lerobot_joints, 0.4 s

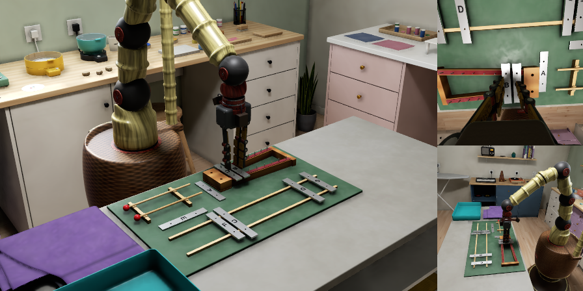R joints -7 9 10 110 0 51 8, 524 64 70, -1 0 -100, -1 -100 0, 29. Torso joints 26. Base. Camera 1610 -793 789, -72 54 -44, 60 80 -1
{"j1.pos": -7.1, "j2.pos": 9.0, "j3.pos": 10.0, "j4.pos": 109.8, "j5.pos": 0.5, "j6.pos": 51.4, "j7.pos": 7.7, "grip.pos": 22, "t1.pos": 26.4, "forward.pos": 0.0, "left.pos": 0.0, "turn_left.pos": 0.0}

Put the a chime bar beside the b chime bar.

{"j1.pos": -2.1, "j2.pos": 8.7, "j3.pos": 9.9, "j4.pos": 108.9, "j5.pos": 0.2, "j6.pos": 52.4, "j7.pos": 30.8, "grip.pos": 59, "t1.pos": 26.4, "forward.pos": 0.0, "left.pos": 0.1, "turn_left.pos": 0.0}
